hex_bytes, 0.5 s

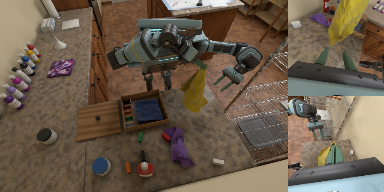R 239 435 455, 77 61 -20, 11 -43 -90, 2. L 421 672 526, -72 57 -38, -48 -1 88, 45. Base. Camera 1763, -4 82 57, 100 5 0

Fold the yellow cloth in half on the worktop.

7CC83E8017FF7B7BDBFFF800800800800800800962800800800
